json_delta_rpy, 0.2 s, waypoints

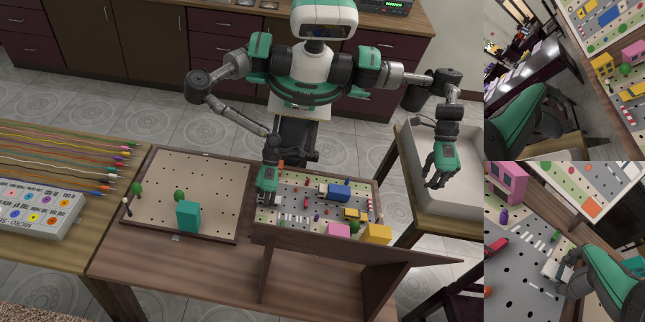R 510 -74 849, 1 1 -100, 100 2 1, 30, tips 16 23 124, 23 68 125, 6 68 125, -10 43 56, -22 41 51. L 458 418 1024, 0 0 -100, -99 -17 0, 25, tips 15 -27 124, 24 -67 125, 7 -67 125, -10 -40 66, -22 -39 60. Base. Camera 1218 -101 1790, -68 -8 -73, -17 98 5

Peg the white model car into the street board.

{"right": {"position": {"x": 0.3, "y": -0.9, "z": -3.3}, "grip": 0.16, "thumb": {"thumb_x": 1.0, "thumb_y": 24.0, "thumb_z": -7.0}, "index": {"index_x": -1.0, "index_y": -13.0, "index_z": -3.0}, "middle": {"middle_x": 0.0, "middle_y": -10.0, "middle_z": -3.0}, "ring": {"ring_x": -0.1, "ring_y": 0.3, "ring_z": -0.2}, "little": {"little_x": 0.4, "little_y": 0.0, "little_z": 0.0}}, "left": {"position": {"x": -0.1, "y": -0.2, "z": 0.1}, "thumb": {"thumb_x": 0.1, "thumb_y": 0.4, "thumb_z": 0.0}, "index": {"index_x": 0.0, "index_y": 0.3, "index_z": 0.0}, "middle": {"middle_x": 0.0, "middle_y": -0.1, "middle_z": 0.0}, "ring": {"ring_x": -0.2, "ring_y": -0.1, "ring_z": -0.4}, "little": {"little_x": 0.4, "little_y": -0.1, "little_z": -0.4}}, "base": {"forward": 0.1, "left": -0.1, "turn_left": 0.0}}
